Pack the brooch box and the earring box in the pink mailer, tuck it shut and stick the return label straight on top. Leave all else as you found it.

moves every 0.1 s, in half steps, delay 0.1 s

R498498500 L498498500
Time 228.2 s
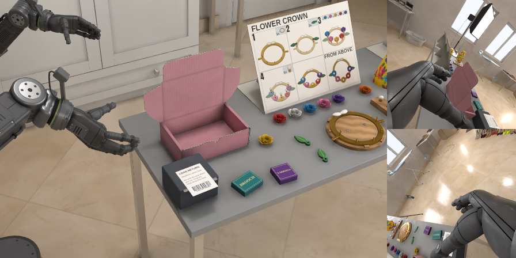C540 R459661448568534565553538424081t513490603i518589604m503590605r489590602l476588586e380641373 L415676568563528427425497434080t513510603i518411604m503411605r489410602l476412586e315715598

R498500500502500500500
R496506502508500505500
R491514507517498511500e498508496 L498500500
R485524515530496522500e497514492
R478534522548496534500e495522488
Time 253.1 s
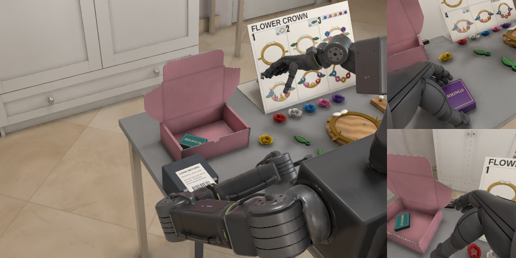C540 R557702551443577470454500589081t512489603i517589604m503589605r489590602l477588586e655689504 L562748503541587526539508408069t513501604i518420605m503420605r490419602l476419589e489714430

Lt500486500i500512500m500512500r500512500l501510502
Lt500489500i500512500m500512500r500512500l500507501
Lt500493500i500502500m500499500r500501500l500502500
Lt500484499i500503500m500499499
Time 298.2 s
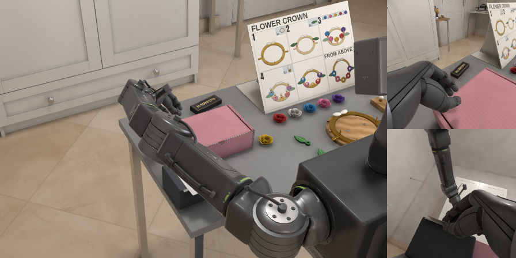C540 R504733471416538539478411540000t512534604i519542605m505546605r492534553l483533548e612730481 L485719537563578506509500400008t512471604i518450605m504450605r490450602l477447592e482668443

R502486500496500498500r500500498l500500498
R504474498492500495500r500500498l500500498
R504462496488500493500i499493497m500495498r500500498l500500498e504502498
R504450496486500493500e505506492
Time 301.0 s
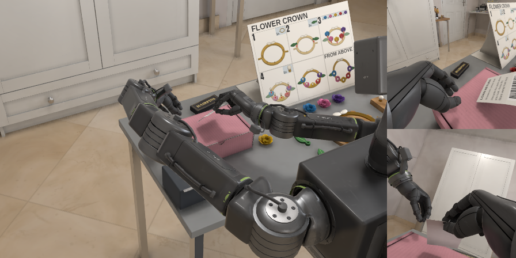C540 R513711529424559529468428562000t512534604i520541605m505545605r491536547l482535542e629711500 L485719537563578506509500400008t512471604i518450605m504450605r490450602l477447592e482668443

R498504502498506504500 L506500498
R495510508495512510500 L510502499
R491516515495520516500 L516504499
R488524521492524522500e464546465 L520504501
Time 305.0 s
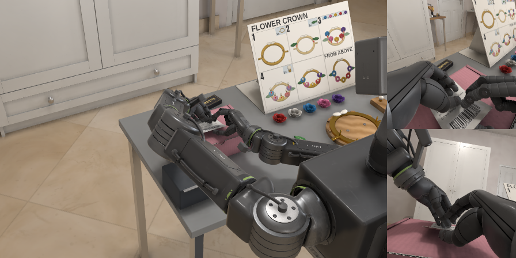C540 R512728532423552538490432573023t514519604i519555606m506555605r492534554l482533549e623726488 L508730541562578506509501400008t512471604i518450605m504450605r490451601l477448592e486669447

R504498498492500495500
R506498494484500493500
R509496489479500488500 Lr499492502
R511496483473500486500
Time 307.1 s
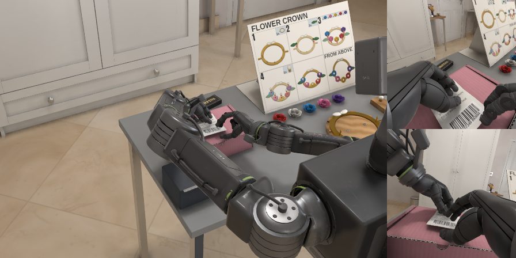C540 R518726523430568523483453586033t513517604i520562606m506563605r492534555l482533550e628721493 L508730540562578506509501400008t512471604i518450605m504450605r489447603l477448592e485667445

R567436463t500481500i500518500m500518500 L530508444r499496502
R576428472t500481499i500517499m500518500e561470519 L535510438r499501501
R583424490t500486499i500512499m500513500 L539512439496502498500r499505500
R586422504i500507499 L538510445r499507500
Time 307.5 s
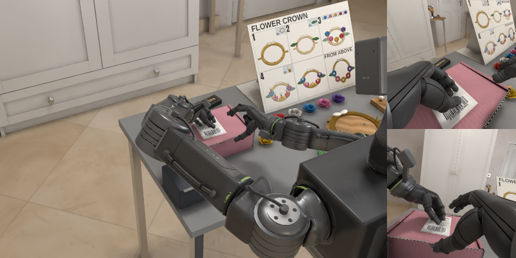C540 R527717518430568523483452586073t513497605i520583606m506582606r492534555l482533550e635719494 L511729534562578507509502400008t512471604i518450605m504450605r489437605l477448592e480663441

R589420515 L541510463r499509499
R589420519 L542510481r499511498
R587420518 L540508501r500512498
R581426518e580430508 L535508515r500510498
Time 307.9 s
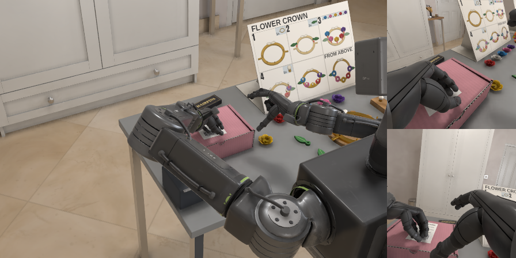C540 R541705519430568523483453586081t513490603i520589604m506589606r492534555l482533550e647711497 L517730527562578507509502400008t512471604i518450605m504450605r489444604l477448592e478660438

R565440515 L520504530r500506499
R547454510 L503502540
R528474504 L486500551r500498501
L476500556r500496501
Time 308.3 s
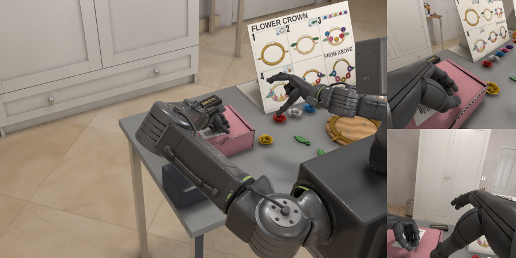C540 R553694522430568523483453586081t513489603i520589604m506589606r492534555l482533550e659701498 L521730531562578505509500400008t512471604i518450605m504450605r489456601l478448591e482661442

R504496500 L468498560r499495501
L466498560r499494501
L466492556r499493502l498498501
L466486548r500493502
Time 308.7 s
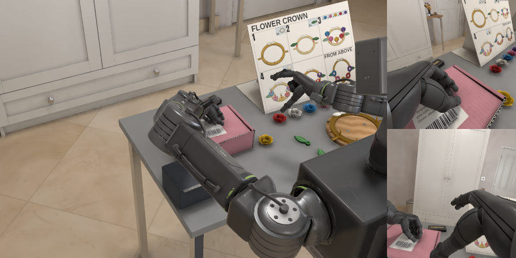C540 R554693523430568523483453586081t513489603i520589604m506589606r492534555l482533550e661699497 L516730541563578505508500400008t512471604i518450605m504450605r489454601l478448591e488666447

L466470532r500494502
L467458516r500498501l499500500
L474454504r500501500l500501499
L480460497r500502499
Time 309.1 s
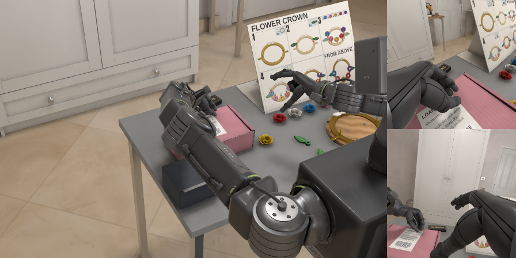C540 R554693523430568523483453586081t513489603i520589604m506589606r492534555l482533550e661699497 L510726548563578505508500400008t512471604i518450605m504450605r489447603l476447592e494670452

L488476495
L494488496r500501500
hold
hold
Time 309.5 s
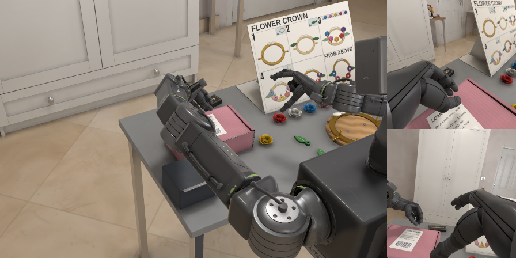C540 R554693523430568523483453586081t513489603i520589604m506589606r492534555l482533550e661699497 L508722548563578505509500400008t512471604i518450605m504450605r489449602l477448591e493668451

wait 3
R500498496 L498498496
hold
hold
R498498496
hold
hold
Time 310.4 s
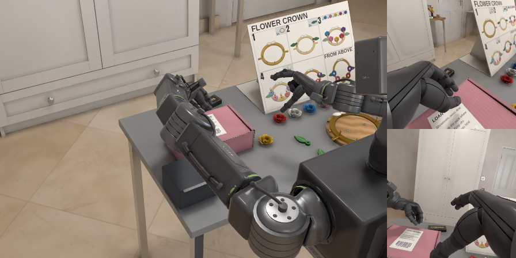C540 R554693522430568523483453586081t513489603i520589604m506589606r492534555l482533550e661699497 L508722548563578505509500400008t512471604i518450605m504450605r489449602l477448591e493668451

hold
L498498494t500501500i500499500m500499500r500499500l500499500
L495492488t500507500i500493500m500493500r500494500l500493500
L489484479t500512500i500488500m500488500r500488500l500489501
L481468462t500516500i500483500m500484500r501488500l500487501
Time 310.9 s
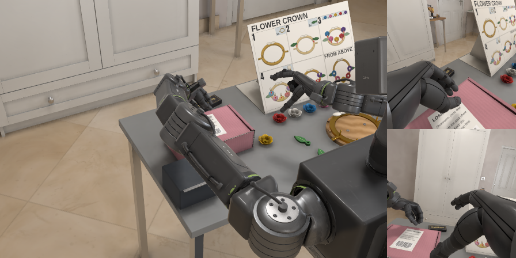C540 R554693522430568523483453586081t513489603i520589604m506589606r492534555l482533550e660700497 L508722547563578505509500400011t512473604i518449605m504449605r489448602l477446591e492668451

L472456448t500518500i500482500m500483500r501487500l499483500
L465444435t500519500i500482500m500482500r500483500l500485498
L461440429t500519500i500482500m500482500r500481499l501485496
L459438427t501518499i500483499m500482500r500479499l501488495
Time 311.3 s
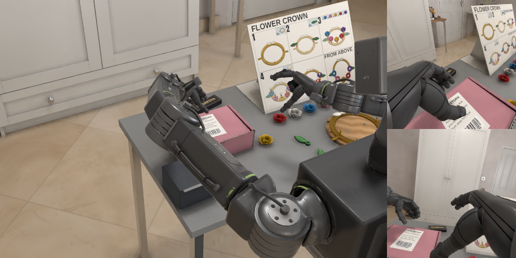C540 R554693522430568523483453586081t513489603i520589604m506589606r492534555l482533550e661700497 L503715539562578506509500400058t512496605i518425606m503425606r490427603l476425591e482657441

L457438425l500491496
L457436425l499494497
L459436425
L459436427l500498499
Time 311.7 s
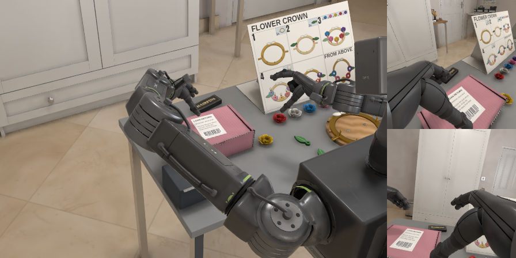C540 R554693522430568523483453586081t513489603i520589604m506589606r492534555l482533550e661700497 L496705528562578506509500400080t513510603i518411604m503411606r490410602l476414586e474647429

L459438427
L459440429
L463444433
L470452446
